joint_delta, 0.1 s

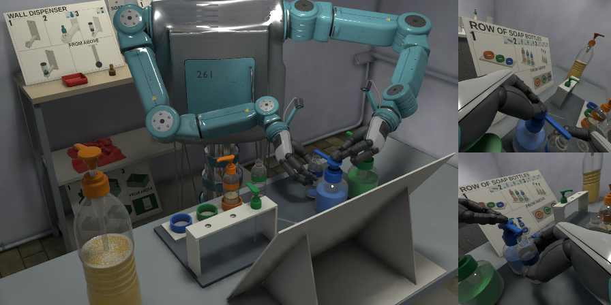R joints 46 -10 -87 89 -23 -82 143, 423 216 77, 42 72 -55, 87 -50 1, 31, tips 14 23 124, 23 69 125, 6 69 125. L joints 74 80 -89 108 144 -18 -4, 483 257 153, 1 -83 -55, -100 0 -2, 0, tips 22 -38 125, 20 -47 124, 7 -44 66. Torso joints 311. Base. Camera 1445 -41 707, -88 4 -48, 6 100 -2

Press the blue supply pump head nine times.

R502498502496502502499485t502524493i499487497m500487495 L491492490492494504493500t497470486i503525485m500500500 T499 B500500500
